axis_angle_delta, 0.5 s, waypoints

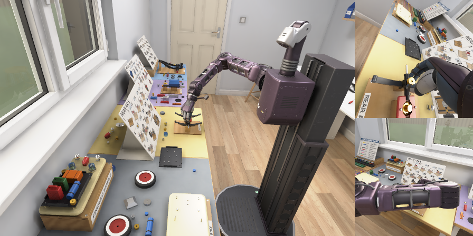R 460 -172 92, 0 0 -100, 47 88 0, 14, tips 12 25 104, 20 52 105, 6 52 105, -8 34 48, -18 34 44. Base. Camera 489 914 734, 3 -86 -50, -100 -5 3

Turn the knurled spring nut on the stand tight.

position: 0.0 0.0 0.0; rotation: -0.01 -0.01 1.00 10.3; gripper: 2.1; thumb: 0.0 -0.3 0.0; index: 0.0 0.3 0.0; middle: 0.0 0.3 0.0; ring: 0.0 -0.1 0.1; little: 0.1 -0.1 0.0
base: -0.1 0.0 0.0
